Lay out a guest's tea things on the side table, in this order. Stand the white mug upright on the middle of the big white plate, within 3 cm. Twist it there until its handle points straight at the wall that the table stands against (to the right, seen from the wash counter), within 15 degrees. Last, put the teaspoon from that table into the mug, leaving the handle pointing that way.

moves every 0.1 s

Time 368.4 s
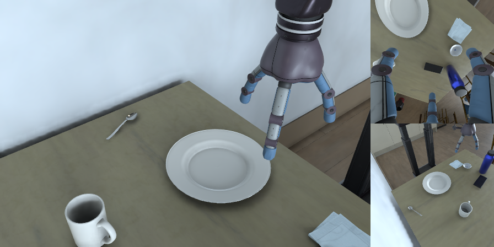C538 R541596369500600500560500420142t500418647i571541647m429541647e562535382

hold
R495500501500499502500t500505500i496498500m504498500
R487500502499498505500
R475499504498497509500t500504500i496498500m504498500
R464498506497495512500t500504501i494497502m506497502
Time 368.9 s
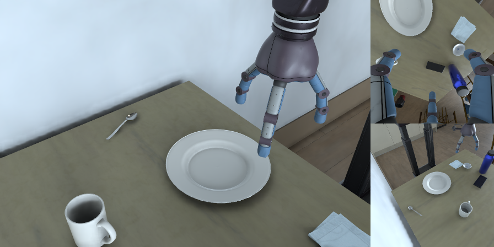C538 R537596369495600499561502421138t500423647i566538647m434538647e561535383

R454496508496493515500t500514503i482489504m518489504
R447494509496493517500t500501501i497498501m503498501
R443492509496492518500t500507501i490494501m510494501
R442490509496492519500t500493498i510506497m490506497
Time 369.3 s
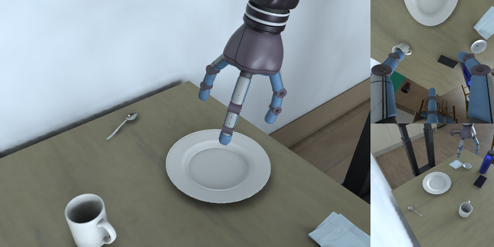C538 R520594372477597493566510426118t500430649i557533650m443533650e555535388

R442488509497492519500
R442486509497493518500t500493498
R443485508497493518500
R443484508498493517500
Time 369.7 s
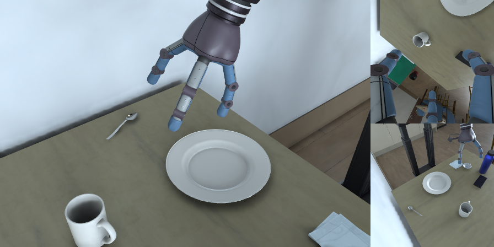C538 R502591374461591487569520431135t500424647i565538647m435538647e547535393

R443483508498493517500
R443482508498493517500
R447482507498493515500
R453483507499494514500
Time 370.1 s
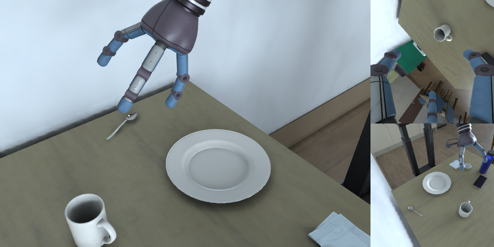C538 R479584377444580480570534437136t500424647i566538647m434538647e537535398

R462486505499495511500
R471489504499497509500
R481492503500498506500
hold
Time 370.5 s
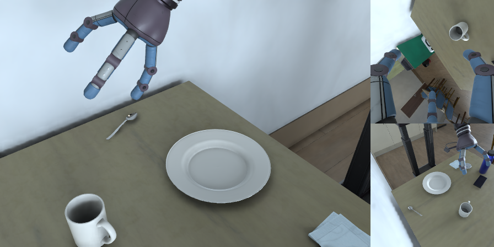C538 R468580378436573477569541440136t500424647i566538647m434538647e531535401

hold
hold
R500500500
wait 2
R500503500
R500507500e500507500
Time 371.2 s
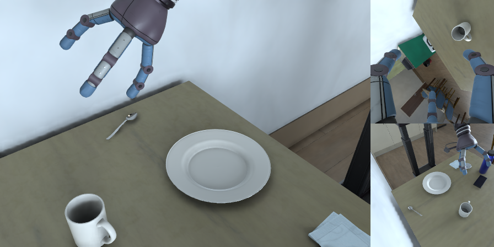C538 R467579378435573477568542440136t500424647i566538647m434538647e531535401

R500512500e500512500
R500518500e500518500
R500523500e499523500
R500529500e498526500
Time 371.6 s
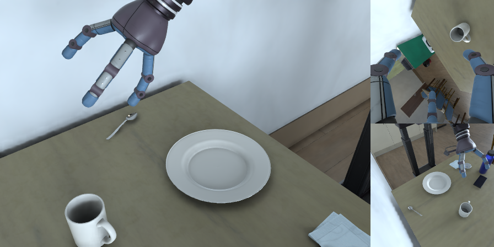C538 R467584378435573477568542440136t500424647i566538647m434538647e531540401

R500533500e497528499
R500534500e496528499
R500534500e497528499
R500533500e498528499
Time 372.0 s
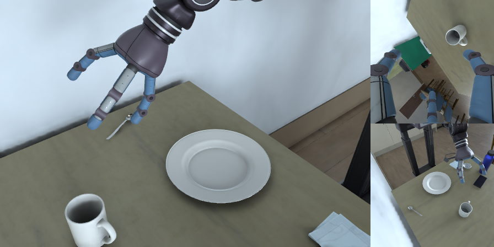C538 R467595378436574477569541440136t500424647i566538647m434538647e530550401

R500532500e499528500
R500532500e499528500
R500531500e499528500
R500531500e499528500
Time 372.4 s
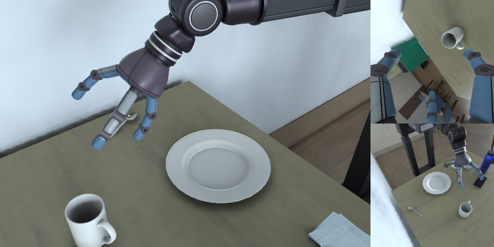C538 R467605378437574477569541440136t500424647i566538647m434538647e530560401

R500533500e498528500
R500533500e498528499
R500533500e498528499
R500532500e499528500
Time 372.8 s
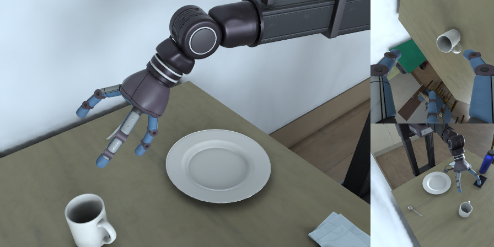C538 R467616378437574477569541440136t500424647i566538647m434538647e530570401

R500532500e499528500
R500531500e499528500
R500532500499500502500e499528500
R500532500e499528500
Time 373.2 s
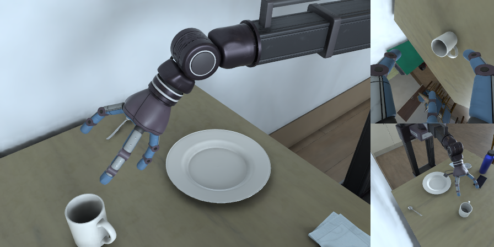C538 R467625378437574477569541440136t500424647i566538647m434538647e530580401

R500532500e499528500
R500532500e499528499
R500532500e499528500
R500532500e499528499
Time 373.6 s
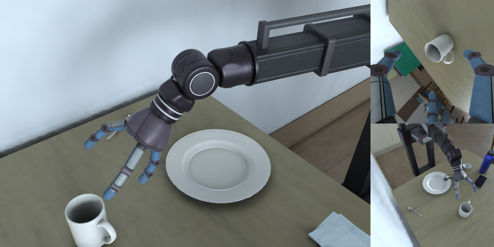C538 R467635378437574477569541440136t500424647i566538647m434538647e530590401

R500531500e500528500
R500528500e501528500
R500523500e502526501
R500517500e502519500
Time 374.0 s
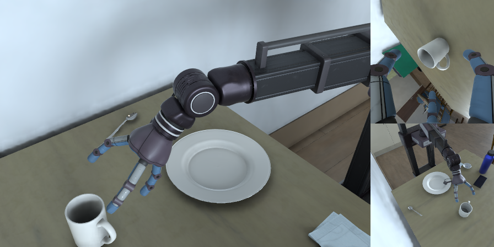C538 R467645378436573477569541440136t500424647i566538647m434538647e530600401

hold
hold
hold
hold
R493500497t500507500i496498500m504498500
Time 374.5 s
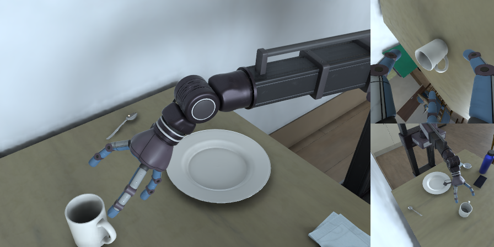C538 R467647378435573477568542440136t500424647i566538647m434538647e531602401

R486500493t500512500i491495500m509495500
R476501489t500511500i491495500m509495500
R470502487500500499500t500507499i491495499m509495499
R469509489502500494500t500504500i497498500m503498500
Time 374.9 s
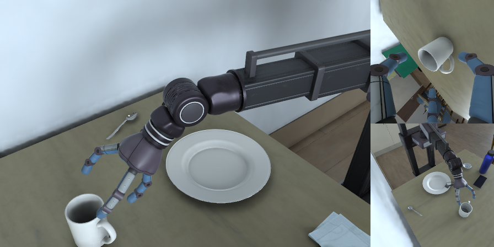C538 R461647376436573477569541440112t500437647i556532647m445532647e524602398

R472517492504500488500t500504500i496498500m504498500
R476523495506500483500t500498501i494496501m506496501
R480525496507500480500t500509501i480488499m520488499
R485523496507500480500t500501500i500500499m500500499
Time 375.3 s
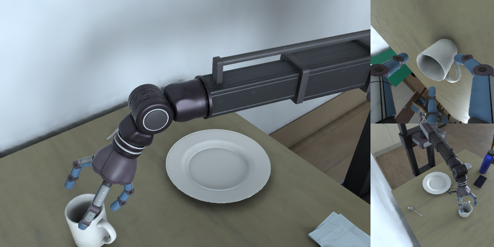C538 R452654373449584481575533442095t500440647i546527647m454527647e507602393

R490519497507500482500t500501499i505503499m495503499
R494514498505500486500
R497510499504500489500
hold
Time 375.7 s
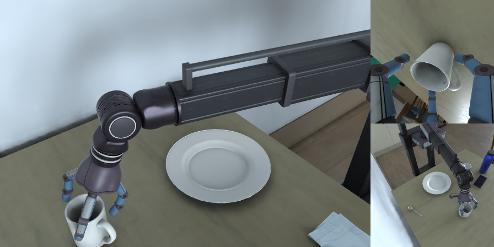C538 R450660373465593487580522444101t500441647i551529646m449529646e495602389

hold
hold
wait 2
Rt500507500i495497500m505497500
hold
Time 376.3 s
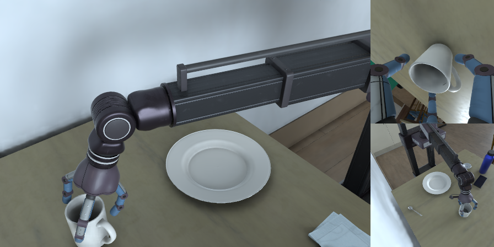C538 R450660373468594488580521444099t500442647i550529646m450529646e494603388

Ri495497500m505497500
Rt500501500i495497500m505497500
Ri495497500m505497500
Rt500501500i495497500m505497500
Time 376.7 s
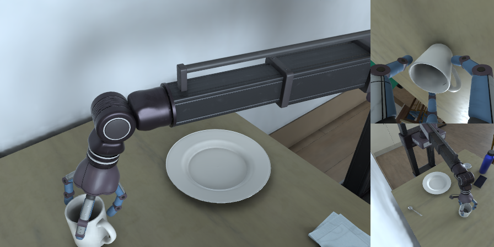C538 R450660373468594488580521444086t500447647i543525646m457525646e494603388

Rt500503500i496497500m504497500
Rt500505500i496498500m504497500
Rt500505500i500500501m504498500
Rt500505500m500501500
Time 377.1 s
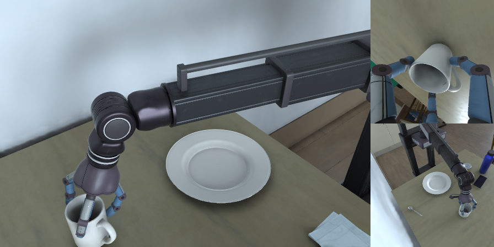C538 R450660373468594488580521444079t500451647i541523646m460523646e494603388

Rt500501500i498499500m501500500
Rt500512498i482490496m516491497
Rt500524494i468482489m531482489
Rt500532490i460477482m540477482
Rt500531491i461478483
hold
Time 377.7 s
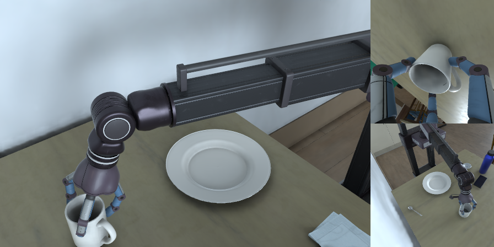C538 R450660373468594488580521444073t500455646i539522646m462522646e494603388

Ri462479483
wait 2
R500497500
R500491500e499490500
R500482500e500483500
R501474500i461480483e501476500
